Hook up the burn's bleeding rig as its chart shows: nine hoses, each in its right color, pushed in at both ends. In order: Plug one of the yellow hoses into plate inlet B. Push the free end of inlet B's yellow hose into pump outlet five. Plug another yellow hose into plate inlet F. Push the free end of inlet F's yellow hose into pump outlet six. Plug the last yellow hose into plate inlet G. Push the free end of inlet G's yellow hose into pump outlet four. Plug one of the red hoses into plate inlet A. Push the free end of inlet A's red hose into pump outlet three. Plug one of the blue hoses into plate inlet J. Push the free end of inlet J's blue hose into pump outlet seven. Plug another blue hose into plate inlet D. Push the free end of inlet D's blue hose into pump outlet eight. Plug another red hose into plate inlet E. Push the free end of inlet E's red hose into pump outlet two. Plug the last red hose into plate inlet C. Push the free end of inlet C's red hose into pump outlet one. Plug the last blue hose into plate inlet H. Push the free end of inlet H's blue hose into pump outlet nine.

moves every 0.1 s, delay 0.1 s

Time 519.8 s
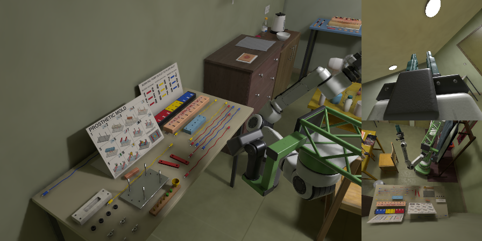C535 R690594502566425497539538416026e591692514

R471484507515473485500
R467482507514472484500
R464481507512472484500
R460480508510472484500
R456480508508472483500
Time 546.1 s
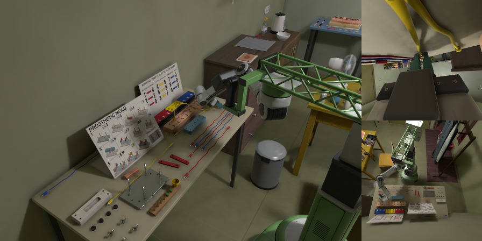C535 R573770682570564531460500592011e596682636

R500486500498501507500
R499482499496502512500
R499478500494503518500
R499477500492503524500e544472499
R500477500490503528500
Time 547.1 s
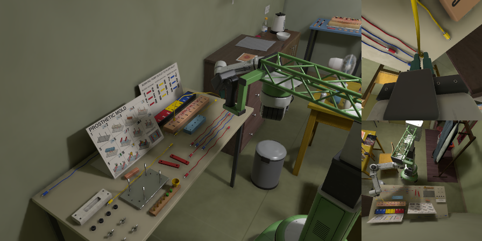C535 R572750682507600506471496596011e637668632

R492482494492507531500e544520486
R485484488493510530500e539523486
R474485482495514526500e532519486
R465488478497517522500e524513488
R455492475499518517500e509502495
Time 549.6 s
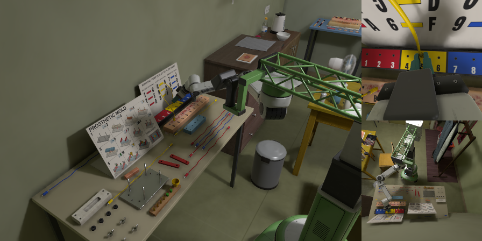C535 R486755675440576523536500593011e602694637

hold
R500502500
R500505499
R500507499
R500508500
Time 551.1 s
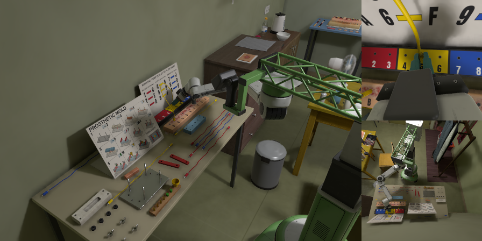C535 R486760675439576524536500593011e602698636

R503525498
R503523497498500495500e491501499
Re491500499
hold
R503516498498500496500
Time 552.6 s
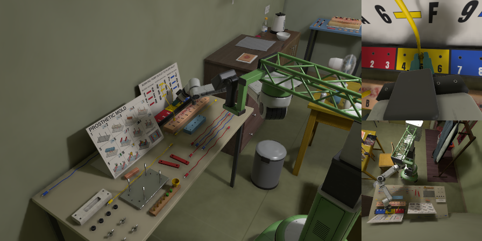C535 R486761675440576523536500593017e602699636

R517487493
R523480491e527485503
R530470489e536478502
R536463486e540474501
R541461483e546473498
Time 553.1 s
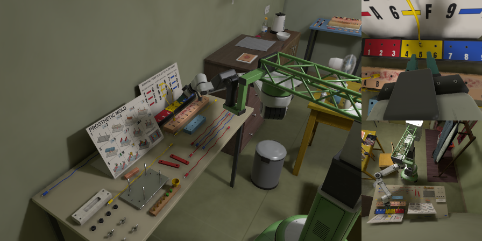C535 R496751672440576524536499593027e614692637

R544462481e548472494
R544469479499499498500e544471491
R542477475499498495500e538469489
R533489468498496491500e521470491
R523497461497493486500e503466494
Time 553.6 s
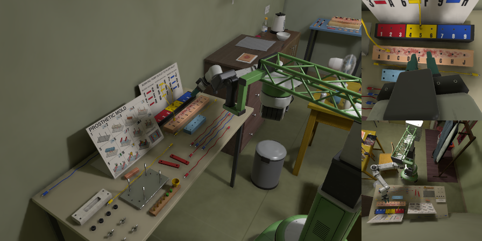C535 R519733661442578523535499594027e638677634

R509504454497490480500e477461498
R497508448497489475500
R488510444496487471500e434474504
R483509442495486469500e421490504
R479509442496485468500e413496498
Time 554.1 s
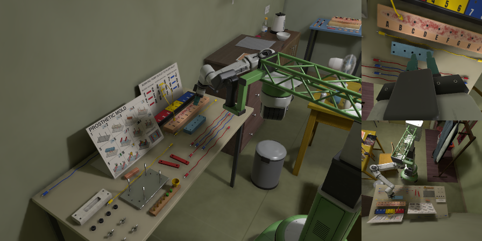C535 R523735636473596511517493598027e623660633

R477511442498484469500e408497488
R475512444500483472500e409503480
R472514446502481475500e412510472
R469517449505478479500e416515464
R466519451507476482500e421516455
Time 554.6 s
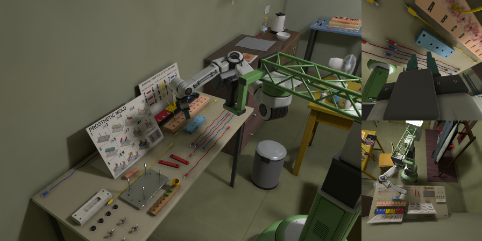C535 R510741606523597509482495598027e576661626

R464520453508474484500e426516446
R463521453509473485500e433520440
R463521454509473486500e442526437
R464521457508474487500e451531436
R469518463507478489500e464528442
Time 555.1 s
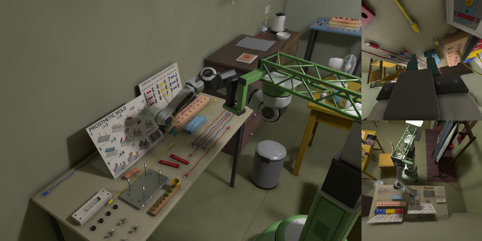C535 R489754578541581542433496574027e537672596

R476514470506482492500e476523453
R483510480504487495500e485515466
R489507487503492497500
R494502494501496499500
hold
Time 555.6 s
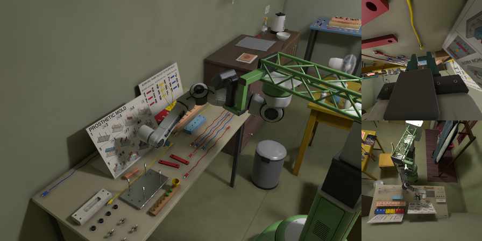C535 R479760566538572559416500554027e525682573

hold
hold
R503503503500500500496
R506507508
R510512515
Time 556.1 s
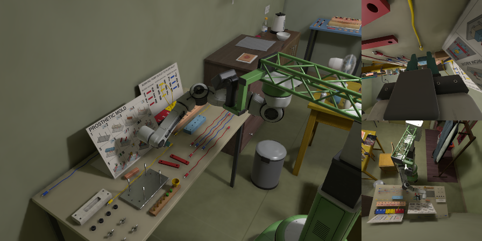C535 R479760566537572559416500554027e524683573

R513515519500501500500
R512516517
R509516512
R505512506
R502507503
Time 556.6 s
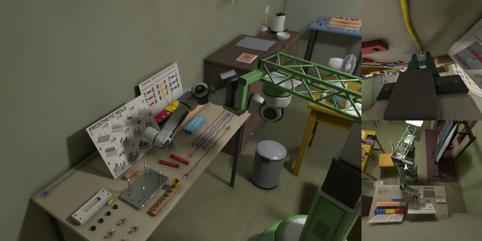C535 R485768574538572558416500555023e527686581

R501503501
hold
hold
R500500500500500500478
hold
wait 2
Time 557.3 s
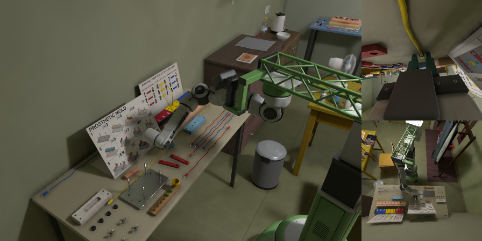C535 R485770575538572558416500555020e528688582

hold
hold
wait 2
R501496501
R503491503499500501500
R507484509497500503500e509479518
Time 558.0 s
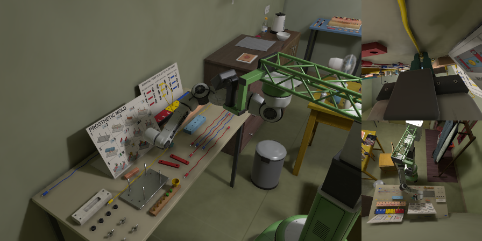C535 R486769575538572558416500555011e528687582

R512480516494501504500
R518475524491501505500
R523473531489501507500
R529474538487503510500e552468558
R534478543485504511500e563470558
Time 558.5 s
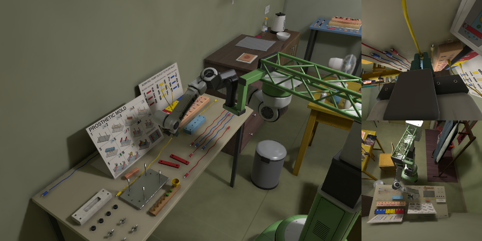C535 R493758586531582548417499555011e540674601

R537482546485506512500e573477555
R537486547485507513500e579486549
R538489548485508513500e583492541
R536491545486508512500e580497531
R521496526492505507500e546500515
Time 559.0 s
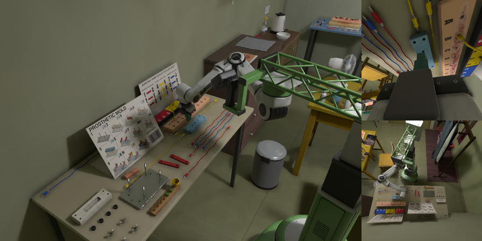C535 R512749610514597521424497565000e580663628

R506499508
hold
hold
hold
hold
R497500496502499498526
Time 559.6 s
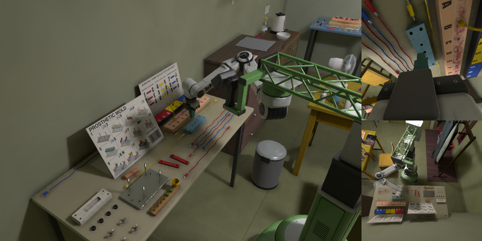C535 R518748617508599513427497568000e592663632

R493501491504498496500
R488503485507498493500
R484505479510497491500
R479509472514496487500
R476512468517495484500e427508460
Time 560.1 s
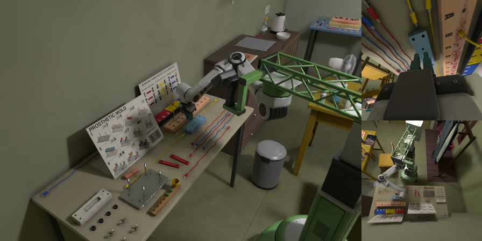C535 R513750611517596523424498565017e578663627

R474515466519495484500e425514450
R475515467520496484500e432523446
R479514472518496486500e446524449
R484513478514497489500
R490509485510498493500
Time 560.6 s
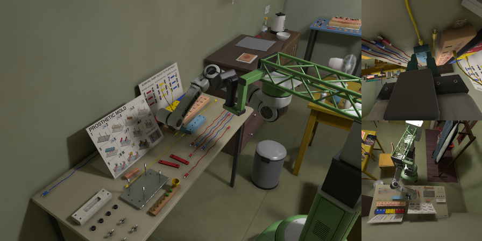C535 R500757594539574555419500558026e541672602

R494506490507499496500
R497502496
hold
R500500500
hold
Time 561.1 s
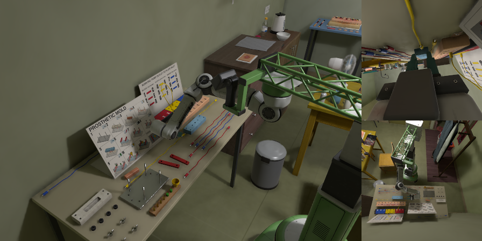C535 R497760590544564563418500557026e534678592

R501500500500500500492
R503502504
R506504509
R511508515
R514511519e509501514
R513513518e508502512
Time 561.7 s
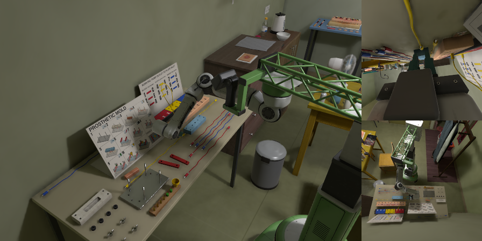C535 R499762592543564563418500557018e535679595

R510512514e506503509
R506510509
R502507504
R496503503
R492501505
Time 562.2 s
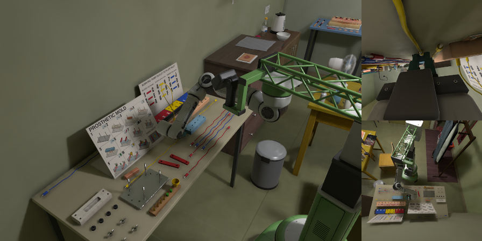C535 R504768600544564563418500557018e538680599

R494502504
R498504502
R500503500
hold
hold
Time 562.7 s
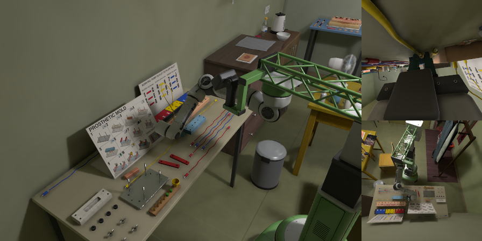C535 R502770601544564563418500557018e538682599

R500500500500500499482
hold
hold
hold
R500500500
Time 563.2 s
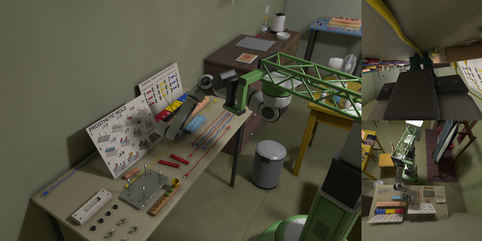C535 R502770601544564563418501557012e537683599

hold
hold
R500496500499500501500
R501490500497500502500
R503482501494500504500
R506476502490500507500
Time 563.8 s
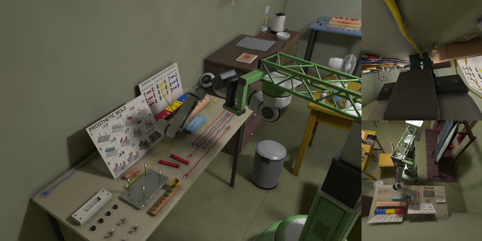C535 R502767601543567561418500557011e538681600

R512472508486500511500e536464533
R517471515483501513500
R524473524480503515500
R529477532478505517500
R534482540478507518500e591486542
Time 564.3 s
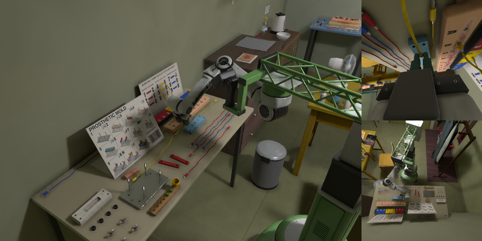C535 R509754607528587541419499558011e562664619

R536487545479508517500e595494533
R536489547481509517500e592504523
R534491546482511517500e586511514
R528493543485514517500
R521495539488517517500
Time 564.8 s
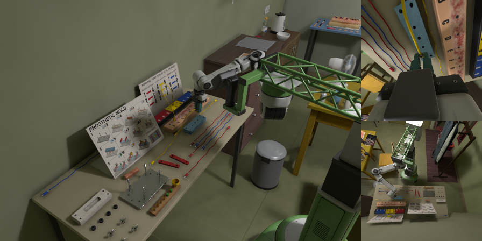C535 R529746633496600499432498573011e610663634

R512498533492522516500
R504500528495525515500e535514497
R497502524497528515500e525512497
R494504521499531514500e522513497
R493504520499532514500e517517498
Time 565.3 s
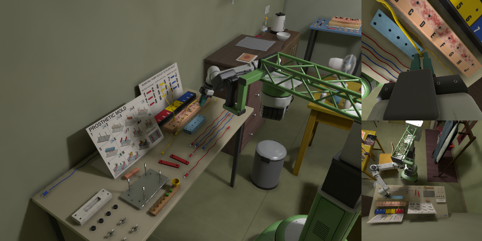C535 R532746649465594498474493596011e634672634

R492503519499531514500
R492504519500531514500
R492505519500530514500
R490506519499527512500
R488507519499524510500
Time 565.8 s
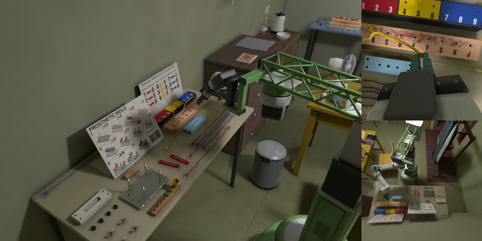C535 R528749659448583522532495595011e642686633

R485509517500518508500e488532501
R484510516500512506500e484523502
R484509513500507503500
R486508511
R489506507
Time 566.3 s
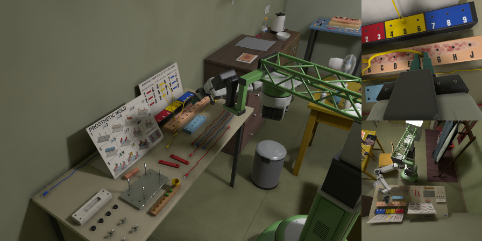C535 R519754668447577535555500584011e636701634

R493504504
R497501502
hold
hold
hold
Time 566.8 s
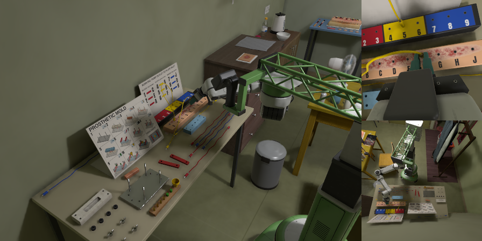C535 R517755670447577535555500584011e632703634

hold
R500502499500501501500
R500505499
R500507500
R500507500
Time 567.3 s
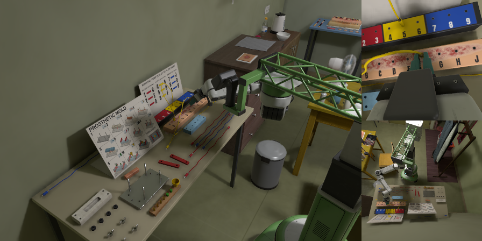C535 R517757670447577535555500583011e632704634

R500506499
R500505500
R500503500
hold
hold
R500508499499500499500
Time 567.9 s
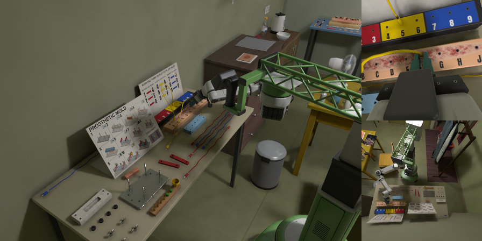C535 R517759670446577535555500583011e632707633

R501514499498500498500
R501517498497500497500e495500501
R502521497497500496500
R502523497497500496500
R502521497
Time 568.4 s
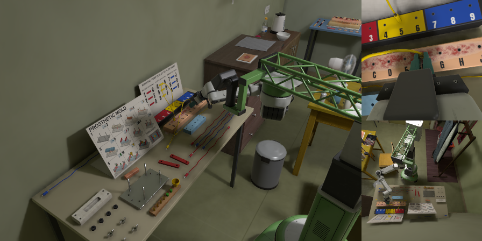C535 R517761670447577535555500583012e632707633

R502522497
R502521497
R501515498497500496500
R501508499498500497500
R500502499499500498500
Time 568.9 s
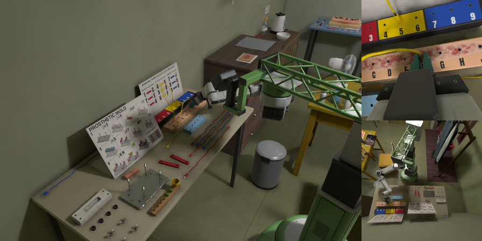C535 R517762670446576536555500583011e632708633

R500497499499500499500
R500495500
hold
hold
R500496499501500501515
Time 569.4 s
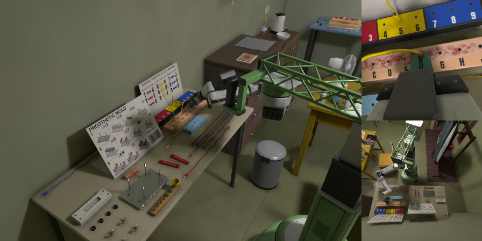C535 R517762670447578534555501583011e632707633

R500497499
R503495497
R507492495e509495499
R512488488499501500500e512491499
R513489483497503498500e512491499
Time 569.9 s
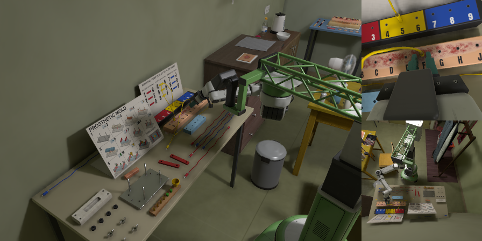C535 R519759668447577535556500583026e633707633

R512486473495507496500e505489501
R510483464492512495500e495485504
R503482454489517493500e483484507
R498483448486520491500e468482509
R493484443483523489500e453481509
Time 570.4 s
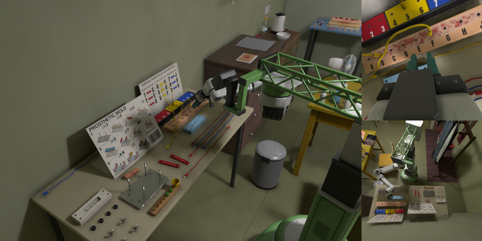C535 R523751653459584534569505572026e633700634

R490485441481525488500e444482507
R487488440480525488500e444485504
R485490442479524489500
R480495446478522491500
R476501450476521493500
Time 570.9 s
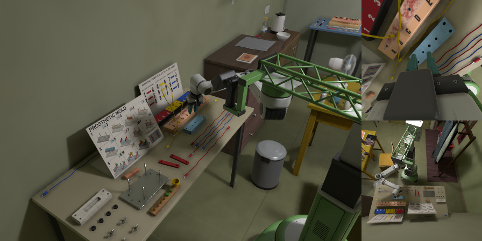C535 R518744622489598514594506533026e607692637

R472509455473519496500e467521492
R468514459471517499500e475527491
R466519463471516501500
R465522465471515502500
R465521467471514503500
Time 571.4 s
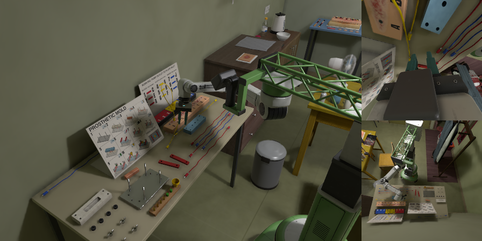C535 R500750596492592463600506493026e590705633

R467520469472514503500
R472517474477512502500e493533485
R478514479482510502500
R485509486487507502500
R491506491492504501500
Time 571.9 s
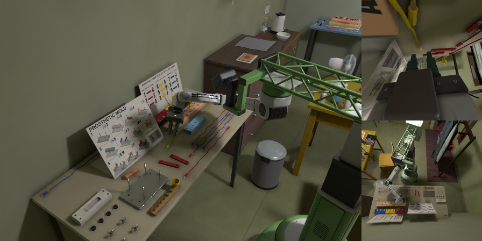C535 R485759582477568431595501469026e585724625

R495503496497502501500
R498501499499501501500
hold
hold
hold
R499502496500500500496
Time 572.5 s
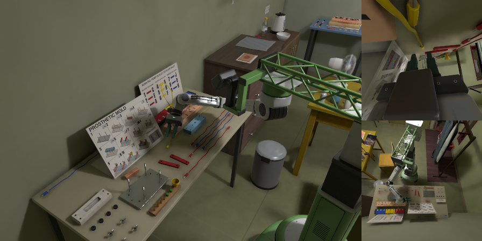C535 R483760581474564428594500466026e584728622

R498505490
R495510483
R494514479
R494515481500501500500
R496514486
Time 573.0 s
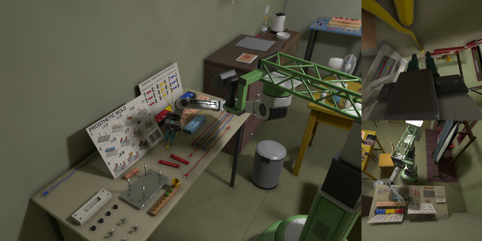C535 R481765574474564428594500466022e582731620

R498511492
R499507496
R500503500
hold
R500501500500500500478
hold
